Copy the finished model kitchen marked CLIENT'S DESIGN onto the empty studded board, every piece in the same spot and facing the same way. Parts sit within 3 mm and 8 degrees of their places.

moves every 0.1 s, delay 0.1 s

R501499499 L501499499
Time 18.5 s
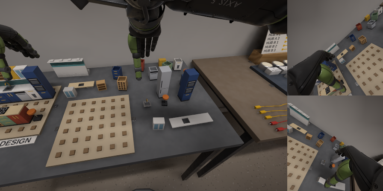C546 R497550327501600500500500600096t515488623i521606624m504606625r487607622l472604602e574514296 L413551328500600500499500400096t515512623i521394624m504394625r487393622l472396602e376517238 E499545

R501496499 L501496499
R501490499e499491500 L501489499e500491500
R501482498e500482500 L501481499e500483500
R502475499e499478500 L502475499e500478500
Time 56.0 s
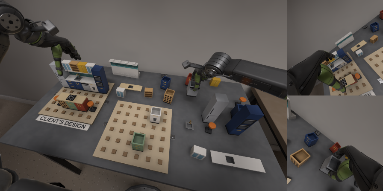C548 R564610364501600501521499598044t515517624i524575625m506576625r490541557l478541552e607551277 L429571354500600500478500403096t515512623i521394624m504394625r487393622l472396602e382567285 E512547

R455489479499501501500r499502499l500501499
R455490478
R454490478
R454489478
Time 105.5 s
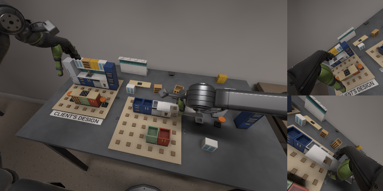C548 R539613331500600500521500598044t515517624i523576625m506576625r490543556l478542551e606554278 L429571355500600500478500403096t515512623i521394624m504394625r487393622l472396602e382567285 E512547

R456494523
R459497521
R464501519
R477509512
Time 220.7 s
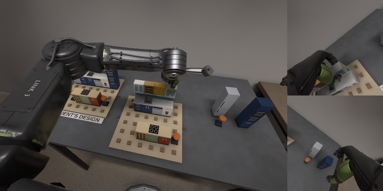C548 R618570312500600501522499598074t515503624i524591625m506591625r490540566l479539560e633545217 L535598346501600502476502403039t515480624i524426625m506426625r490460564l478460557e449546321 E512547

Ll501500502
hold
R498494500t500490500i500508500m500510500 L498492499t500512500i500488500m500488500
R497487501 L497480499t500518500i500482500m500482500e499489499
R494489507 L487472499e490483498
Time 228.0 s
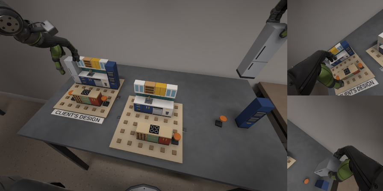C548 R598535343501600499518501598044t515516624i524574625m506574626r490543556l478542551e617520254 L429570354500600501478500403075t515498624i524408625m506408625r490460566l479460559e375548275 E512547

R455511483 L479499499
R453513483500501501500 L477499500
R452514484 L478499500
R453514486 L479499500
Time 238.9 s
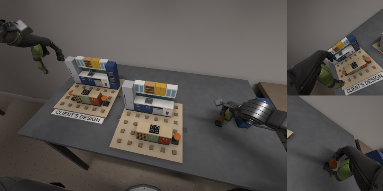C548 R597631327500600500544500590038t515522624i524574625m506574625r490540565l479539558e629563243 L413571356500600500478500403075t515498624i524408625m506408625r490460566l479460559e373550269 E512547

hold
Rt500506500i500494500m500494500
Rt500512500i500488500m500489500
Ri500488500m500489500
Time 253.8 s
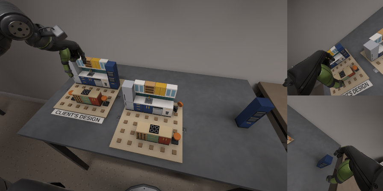C548 R619570311500600500522500597074t515502624i523592625m506591625r490540566l479539559e634549218 L436572353501600501474501404051t515498625i515408626m507457574r490459566l478461559e377553280 E512547

L483494504500497501500
hold
hold
hold
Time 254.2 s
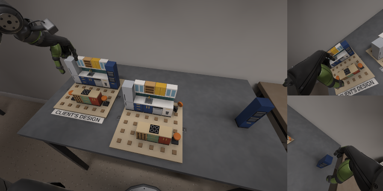C548 R619570311500600500522500597074t515502624i523592625m506591625r490540566l479539559e634549218 L430570355500600500477500403051t515498625i515408626m507457574r490459566l478461559e377553278 E512547

hold
hold
L501500499
hold
hold
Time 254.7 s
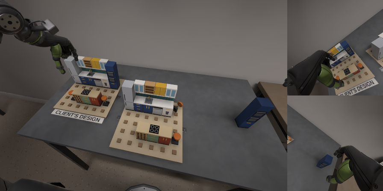C548 R619570311500600500522500597074t515502624i523592625m506591625r490540566l479539559e634549218 L430570355500600500477500403051t515498625i515408626m507457574r490459566l478461559e377553279 E512547

R498491500500501500500t500503500i500497500m500498500
R496485501500503500500t500513500i500488500m500488500
R490492505500509500500i500488500
R485503508500514500500t500511500i500488500m500488500
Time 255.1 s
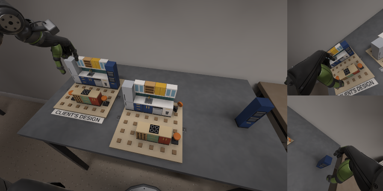C548 R618567312500600500525500597067t515506624i523587625m506588626r490540566l479539559e634548219 L430570355500600500477500403051t515498625i515408626m507457574r490459566l478461559e377553279 E512547

R485508509500516500500t500510500i500488500m500488500
R486509508500517500500t500509500i500488500m500488500
R487510507500517500500t500509500i500490500m500493500
R488509506500517500500t500508500i500495500m500494500
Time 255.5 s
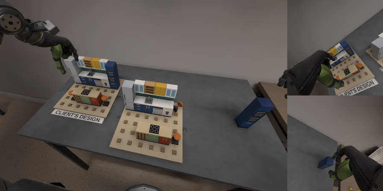C548 R612570316500600500547500588036t515520624i523571625m506571626r490540566l479539559e633547227 L430570355500600500477500403051t515498625i515408626m507457574r490459566l478461559e377553279 E512547

R489509505500517500500t500503500i500497500
R489509505500517500500i500499500m500499500
R489509506500518500500t500504499i500497499m500497499r500500499
R490509506500518500500t500502500i501500500m500499500r500500499
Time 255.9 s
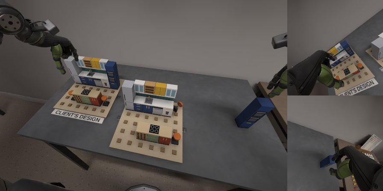C548 R607574319500600500568500573025t515526625i523565625m506566626r490540566l479539559e631546237 L430570355500600500477500403051t515498625i515408626m507457574r490459566l478461559e377553278 E512547

R490508506500517500500i500501500r500500499
R490508505500517500500i500501500m500501500r500500501e491497523
R490509505500517501500r500500501e490494522 Le501497498
R490509505500517501500e489490521
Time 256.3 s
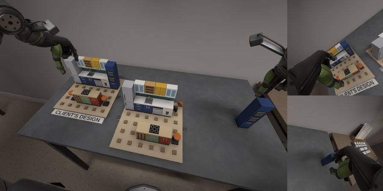C548 R603578322501600500585499552022t515528624i524565625m506565626r490540566l479539559e628546247 L430570355500600500477500403051t515498625i515408626m507457574r490459566l478461559e377553278 E512547

R490509505499517500500e487490523
R490509505499517500500e486489522
R489510506500517500500e485491522
R489509506500517500500e484492522
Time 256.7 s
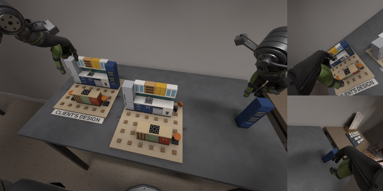C548 R598583324500600500596500528022t515528624i524565625m506565625r490540566l479539559e623541257 L430570355500600500477500403051t515498625i515408626m507457574r490459566l478461559e377552278 E512547

R489510506500517500500e483493522
R488511506500517501500e482492521
R487512507500517501500e481493521
R487512508500517500500e479495522
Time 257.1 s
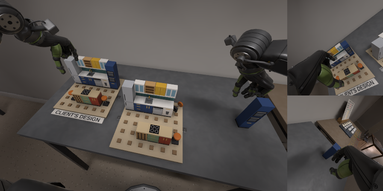C548 R593588328500600500600500502022t515528624i524565625m506565625r490540566l479539559e616538266 L430570355500600500477500403051t515498625i515408626m507457574r490459566l478461559e377552278 E512547

R487512508500515500500e479495520
R488512507500512500500e481497517
R493506503e488497510 L501498498
R498501500500502501500
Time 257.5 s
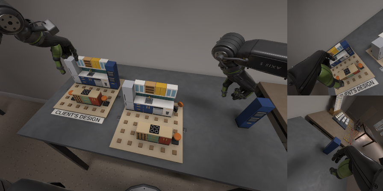C548 R587594331501600500598499479022t515528624i524565625m506565625r490540566l479539559e607536275 L430570355500600500477500403051t515498625i515408626m507457574r490459566l478461559e377552278 E512547

R501499498
hold
hold
hold
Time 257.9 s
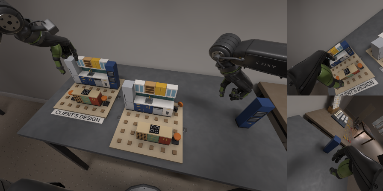C548 R587594332500600500597500477022t515528624i524565625m506565625r490540566l479539559e606535276 L430570354500600500477500403051t515498625i515408626m507457574r490459566l478461559e377552278 E512547

R502499499
hold
hold
hold
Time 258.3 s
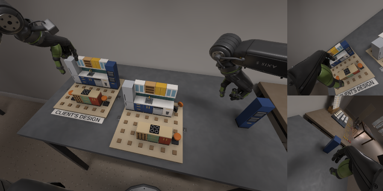C548 R587594332500600500597500477022t515528624i524565625m506565625r490540566l479539559e606535275 L430570355500600500477500403051t515498625i515408626m507457574r490459566l478461559e377552278 E512547

hold
R499492500500501500500e496493501
R497487502500504502500e491486503
R493494504499510504500e486489508
R490504506498514506500e482495513
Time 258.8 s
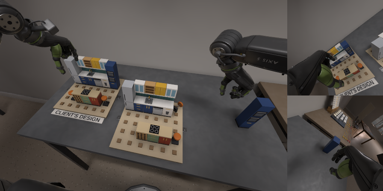C548 R586591332499600500597501475022t515528624i524565625m506565625r490540566l479539559e605532276 L430570355500600500477500403051t515498625i515408626m507457574r490459566l478461559e377552278 E512547

R490508507497516507500e481499514
R491509506497517507500e482500512
R492509505498516507500e484501511
R493508504498516506500e486505510
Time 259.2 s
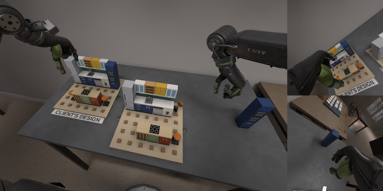C548 R581595335489599497587508452022t515528624i524565625m506565625r490540566l479539559e597531281 L430570355500600500477500403051t515498625i515408626m507457574r490459566l478461559e377552278 E512547

R494508503497517506500e488510510
R494509504497517507500
R494509504498516507500
R494509503498516507500
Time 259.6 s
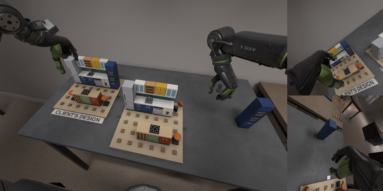C548 R578598338479598498571514431022t515528624i524565625m506565625r490540566l479539559e593534285 L430570354500600500477500403051t515498625i515408626m507457574r490459566l478461559e377552278 E512547

R494508503498516507500
R494508503498516506500
R494508503498517506500
R495508503498517507500
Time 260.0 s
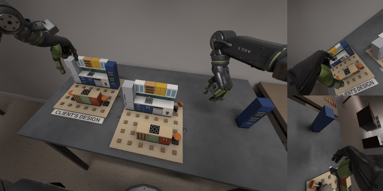C548 R574603340469595501550517415022t515528624i524565625m506565625r490540566l479539559e590540288 L430570354500600500477500403051t515498625i515408626m507457574r490459566l478461559e377552277 E512547

R495508502498516507500
R495508502497516507500
R495508502497517507500
R494508502498517507500
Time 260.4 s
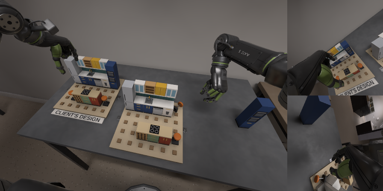C548 R571607342461592507525518405022t515528624i524565625m506565625r490540566l479539559e589547289 L430570354500600500477500403051t515498625i515408626m507457574r490459566l478461559e377552277 E512547

R494508502498516507500
R494508503498516507500
R494508502498517506500
R494509502498517506500
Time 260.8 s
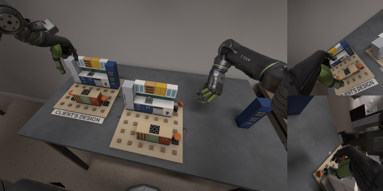C548 R568610344454588514499515401022t515528624i524565625m506565625r490540566l479539559e589552289 L430570354500600500477500403051t515498625i515408626m507457574r490459566l478461559e377552277 E512547

R494508502498516507500
R494509502498516507500
R493509503498516507500
R492509503498517507500
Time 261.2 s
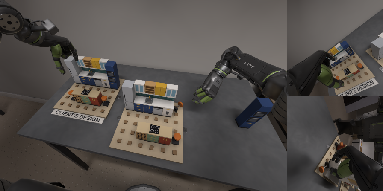C548 R564615347451584524472511405022t515528624i524565625m506565625r490540566l479539559e593557287 L430570354500600500477500403051t515498625i515408626m507457574r490459566l478461559e377552277 E512547

R492509503498517507500
R492511503497516507500
R491512503498516507500
R490512504498516507500
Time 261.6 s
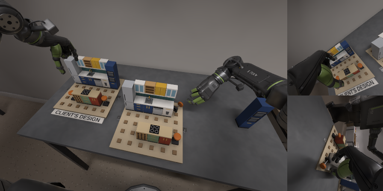C548 R560620349450580533448503415022t515528624i524565625m506565625r490540566l479539559e598562284 L430570354500600500477500403051t515498625i515408626m507457574r490459566l478461559e377552277 E512547

R490512505498515506500
R490512505499513505500
R495507502499508503500
R499501499
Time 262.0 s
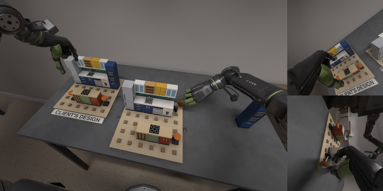C548 R555625352451577542430495429022t515528624i524565625m506565625r490540566l479539559e601567281 L430570354500600500477500403051t515498625i515408626m507457574r490459566l478461559e377552277 E512547

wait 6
R500499498
hold
hold
hold
R498502500
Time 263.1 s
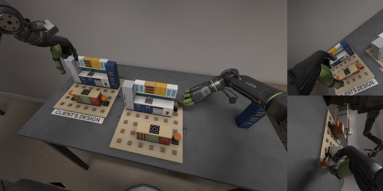C548 R555626352452576543429494430022t515528624i524565625m506565625r490540566l479539559e601568280 L430570354500600500477500403051t515498625i515408626m507457574r490459566l478461559e377552277 E512547

R497506501500500501500
R498510500
R500512499
R500513498
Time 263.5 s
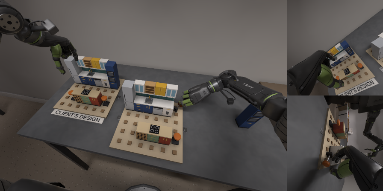C548 R554629353451576543429493430022t515528624i524565625m506565625r490540566l479539559e599570281 L430570354500600500477500403051t515498625i515408626m507457574r490459566l478461559e377552277 E512547

R500511498
R501508499
R501506499
hold
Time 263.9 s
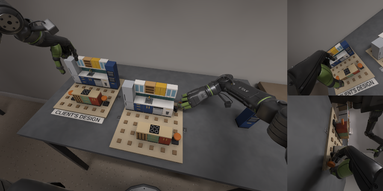C548 R554634353451576543429493430022t515528624i524565625m506565625r490540566l479539559e597573282 L430570354500600500477500403051t515498625i515408626m507457574r490459566l478461559e377552277 E512547

hold
hold
Rt500505500i500496500m500495500
hold
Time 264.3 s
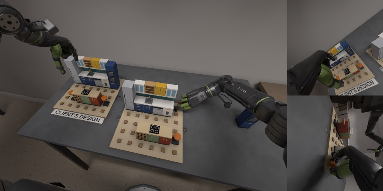C548 R554635353451576543429493430022t515528624i524565625m506565625r490540566l479539559e597573282 L430570354500600500477500403051t515498625i515408626m507457574r490459566l478461559e377552277 E512547

Rt500505500m500495500
Rt500505500i500496500m500495500
Rt500505500m500495500
Rt500505500i500496500m500495500
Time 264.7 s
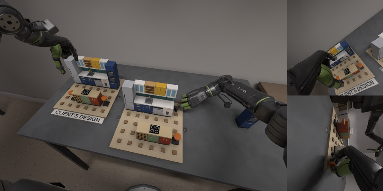C548 R554635353451576543429493430010t515535625i524560625m506559625r490540566l479539559e597573282 L430570354500600500477500403051t515498625i515408626m507457574r490459566l478461559e377552277 E512547

Ri500496500m500495500
Rt500500499i500498500m500500499
Rt500507497m500497498r500500499
Rt501513495i499497498m500495497r500500497l500500498
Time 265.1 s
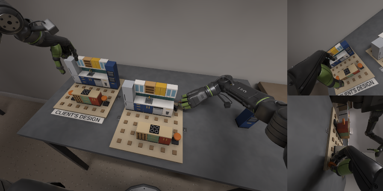C548 R554635353451576543429493430007t515535625i524557625m506557626r490540566l479539559e597573282 L430570354500600500477500403051t515498625i515408626m507457574r490459566l478461559e377552277 E512547

Rt501517495i499495498m500493497l501500497
Rt501515495r500500497
Ri499494498r500500497l501501497
Rm499492496r500500497
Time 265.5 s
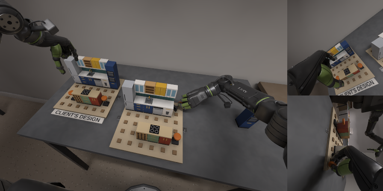C548 R554635353451576543429493430005t516538624i524558625m507557625r490540563l479539556e597573282 L430570354500600500477500403051t515498625i515408626m507457574r490459566l478461559e377552277 E512547

Rr500500497l500500498
Rr500500497l500500498
hold
R504494497501500500500r500501497l500501498
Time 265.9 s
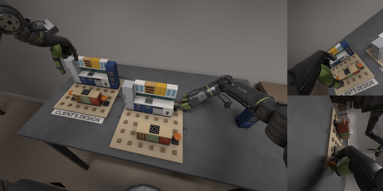C548 R554635353451576543429493430005t516538624i524558625m506556625r490540559l479540553e597573282 L430570354500600500477500403051t515498625i515408626m507457574r490459566l478461559e377552277 E512547

R511485495
R515480494503499497500
R514482493508498491500r500501499l500501499
R511485493511497488500
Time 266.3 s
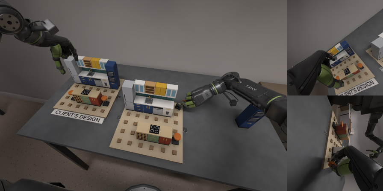C548 R558629351454576545429499429005t516538624i524558625m506556625r490541557l479541552e602570279 L430570354500600500477500403051t515498625i515408626m507457574r490459566l478461559e377552277 E512547

R509488493511497488500
R509490494512497488500m500493497r499501499
R509492494512497487500
R508493494511498487500
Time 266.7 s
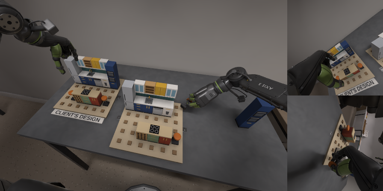C548 R563625350466575557435526428005t516538624i524558625m507556625r490542556l478542551e611561273 L430570354500600500477500403051t515498625i515408626m507457574r490459566l478461559e377552278 E512547

R508494493511497488500
R509495493512497488500e510483490
R508495494512497487500
R508496494512497487500
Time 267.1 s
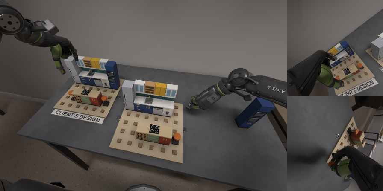C548 R567623348478569569446550433005t516538624i524558625m507557625r490542556l478542551e617554267 L430570355500600500477500403051t515498625i515408626m507457574r490459566l478461559e377552278 E512547

R509498493511497488500
R509497493511497488500
R509498493512498487500
R508499493512498487500
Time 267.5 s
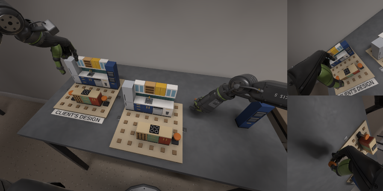C548 R571621346487559580461571441005t516538624i524558625m507557625r490542556l478542551e620548263 L430571355500600500477500403051t515498625i515408626m507457574r490459566l478461559e377552278 E512547

R509499493511497488500
R510500493511497488500
R510501493512497487500
R511503493512497487500
